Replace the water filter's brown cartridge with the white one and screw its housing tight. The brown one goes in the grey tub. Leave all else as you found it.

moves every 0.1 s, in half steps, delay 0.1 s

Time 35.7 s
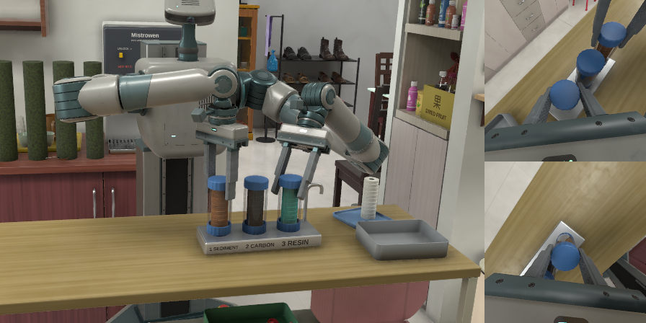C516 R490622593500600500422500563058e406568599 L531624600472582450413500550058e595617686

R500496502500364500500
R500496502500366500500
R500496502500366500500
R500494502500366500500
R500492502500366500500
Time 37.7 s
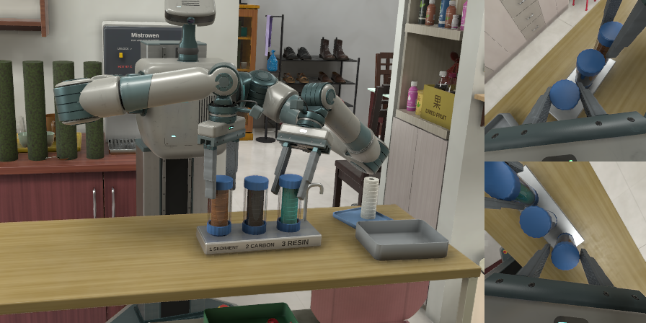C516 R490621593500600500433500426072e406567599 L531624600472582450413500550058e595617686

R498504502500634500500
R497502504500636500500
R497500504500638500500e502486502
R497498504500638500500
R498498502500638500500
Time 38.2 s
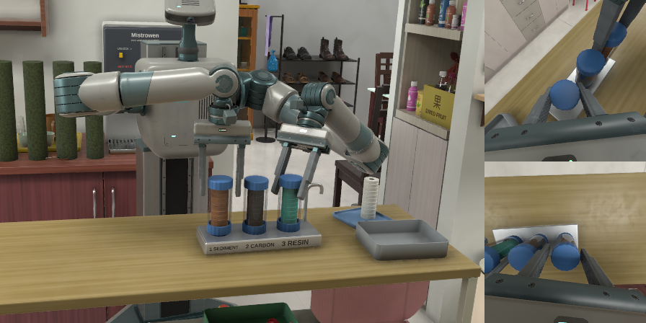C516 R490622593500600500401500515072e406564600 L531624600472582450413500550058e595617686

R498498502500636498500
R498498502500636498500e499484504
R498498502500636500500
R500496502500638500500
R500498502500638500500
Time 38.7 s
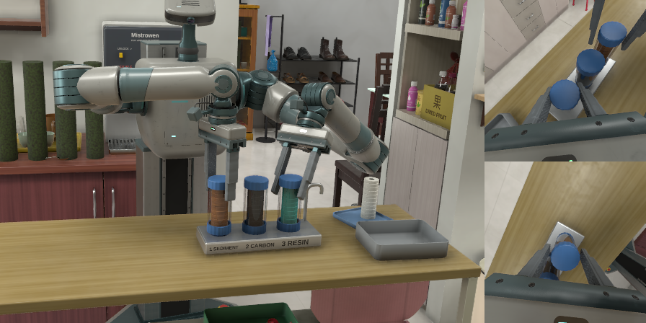C516 R490622593500600500449500586072e406561600 L531624600472582450413500550058e595617686

R498496502500638500500
R498498502500636500500
R498498502498636500500e503478505
R498498502498636500500
R497498504500638500500e504488503
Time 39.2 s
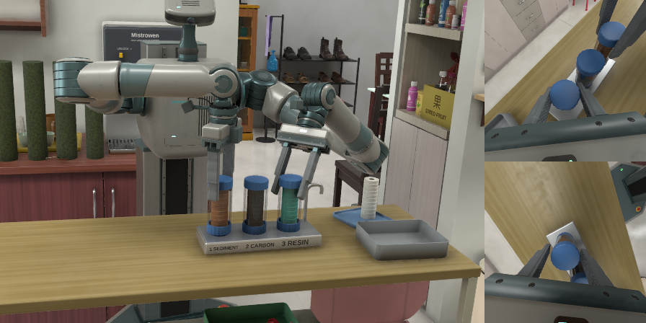C516 R490622593500600500545500589072e406558601 L531624600472582450413500550058e595617686

R497498504500638500500
R498498502500638500500
R498496502500636500500
R498498502500634500500
R498498502500620500500
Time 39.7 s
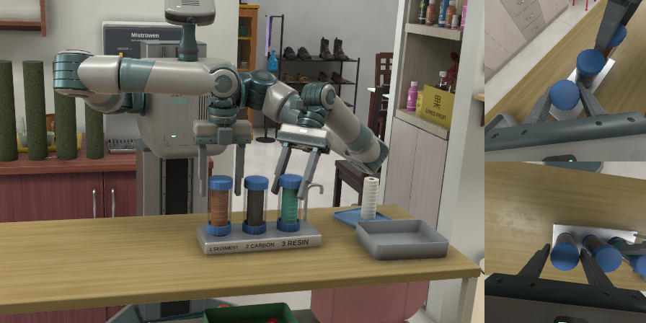C516 R490622593500600500599500510072e406554602 L531624600472582450413500550058e595617686

R498498502500602500500
R498498502500572500500
R498498502500546500483
R497498504500514500500
R498498502500488500500
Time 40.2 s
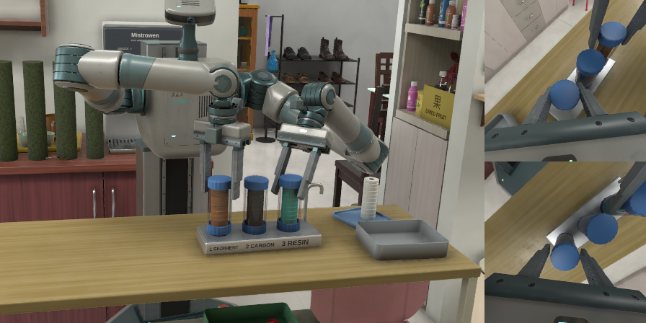C516 R490622593500600500584500445060e406551603 L531624600472582450413500550058e595617686

R500498502500456500500
R498498502500428500500
R498498502500398500500e505516495
R500496502500378500500
R500496502500366500500
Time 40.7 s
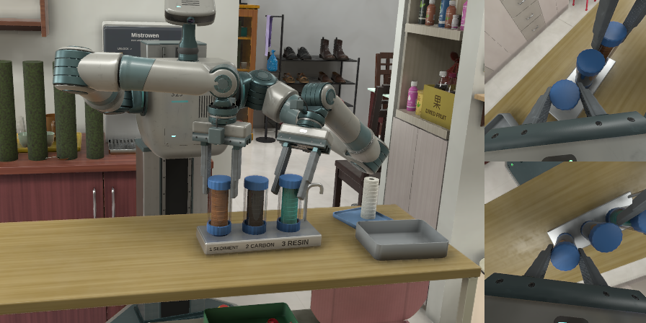C516 R490622593500600500597500475058e406553603 L531624600472582450413500550058e595617686

R500496502500362500500
R500496502500360500500
R500496502500360498500
R500496502500358498500
R500496502500358498500e505522495
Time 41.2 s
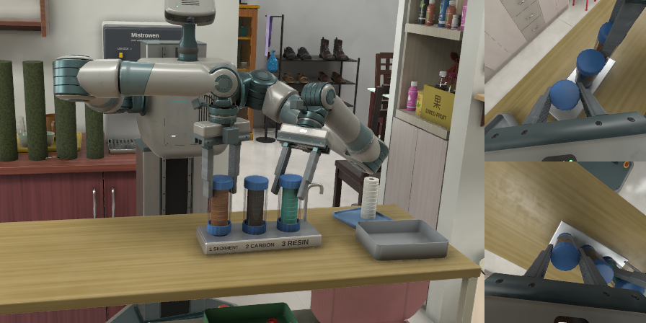C516 R490622593500600500574500567058e406557601 L531624600472582450413500550058e595617686

R500496502500360498500
R500496502500360498500
R500496502500360498500
R500496502500358500500
R500496502500360500500
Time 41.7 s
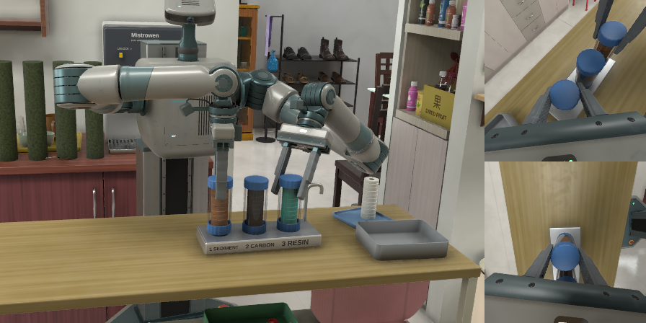C516 R490622593500600500471500596058e406562600 L531624600472582450413500550058e595617686

R500496502500360500500e507518497
R499496504500360500500
R499496504500358500490
R499496504502358500500
R499496504502360500500
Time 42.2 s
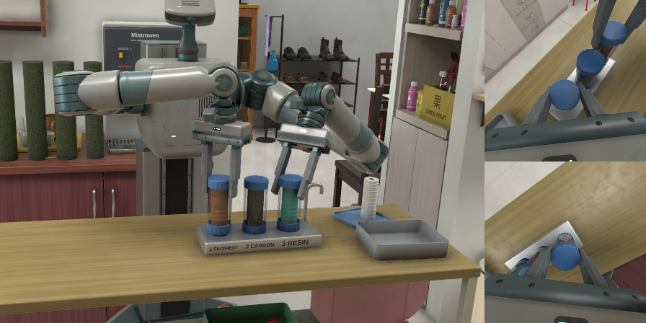C516 R490622593500600500406500535058e406565600 L531624600472582450413500550058e595617686

R499496504500360500500e509514497
R499494504500360500500
R499492504500358500500
R499490504500362500500
R499490504500382500500
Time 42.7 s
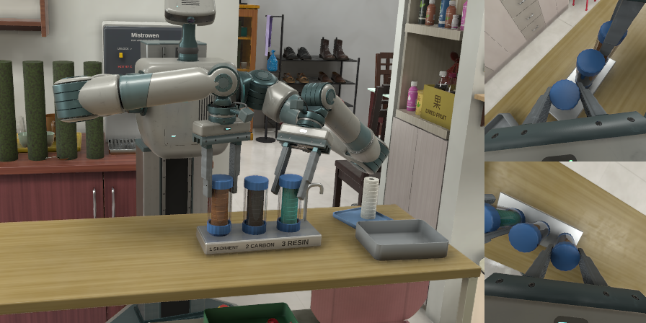C516 R490621593500600500421500439058e406568599 L531624600472582450413500550058e595617686

R498492502500408500500
R496496501500444500500
R496496501500472500500
R498498502
hold
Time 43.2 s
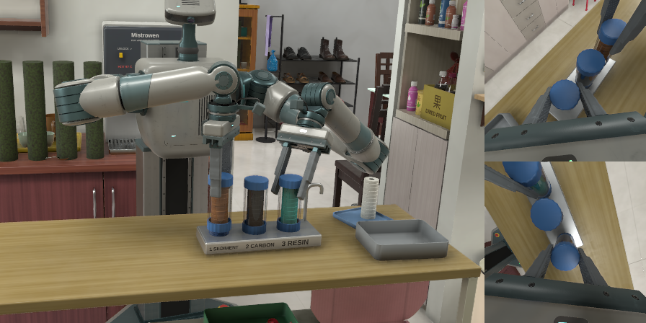C516 R490620593500600500472500404058e407570599 L531624600472582450413500550058e595617686

hold
R498480502500510500500
R498460502500524500500
R498426502500548500500e509446509
R498400502500568500500e505410519
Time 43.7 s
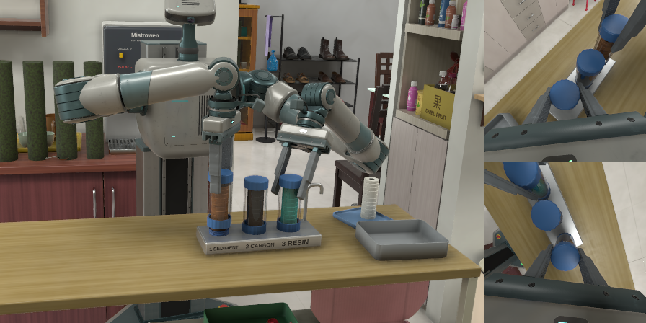C516 R490617593500600500465500406058e407569599 L531624600472582450413500550058e595617686

R498378502500584500500e506388527
R497370504500590500500e510374536
R500380500500592500500e512390536
R501402496500592500500e515416533
R504448478500592500500e519456519
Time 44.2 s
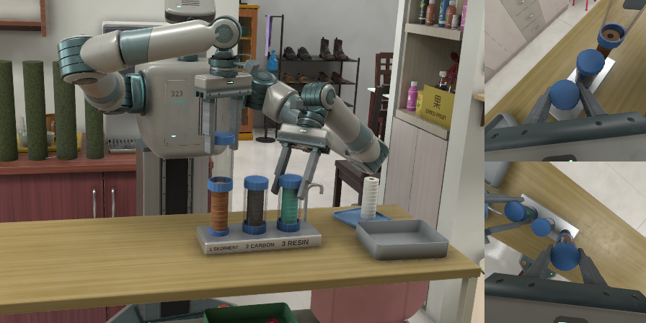C516 R491591592500600500414500449058e409543606 L531624600472582450413500550058e595617686

R507494459500592500500e523486508
R512538437500592500500
R519568422498592500500
R521584410498592500500
R524600405496592499500
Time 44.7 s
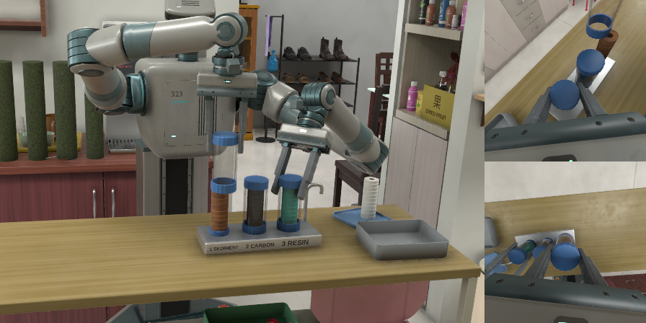C516 R493593581499600504401498513058e416543607 L531624600472582450413500550058e595617686

R527630393490592498500
R532642404491592494500
R499480520500486498490 L500500498
R474410546500454500490
R470390558500444498490
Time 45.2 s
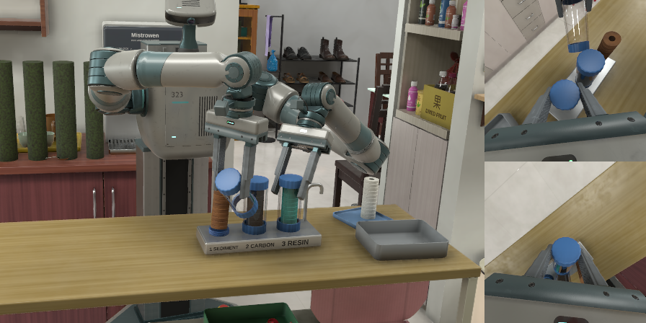C516 R496607568495600504411494545058e425552605 L531624600472582451413500550058e595617686

R486466524500480498490
hold
L500500500
R499488504
R497474504
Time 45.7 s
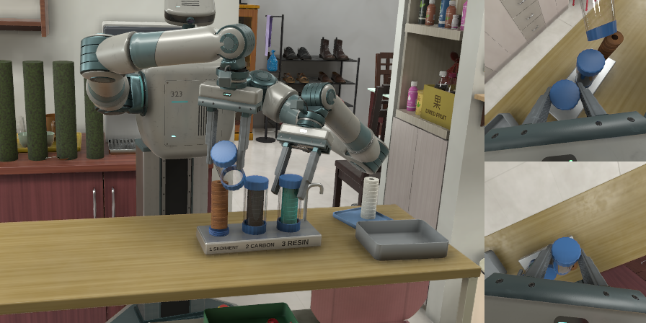C516 R493598573495600503405495531058e420545606 L531624600472582450413500550058e595617686

R496456501498500500500
R490444496496498499500
R472448487492494501500
R450462474486490500500
R423480461480486501500e423484500
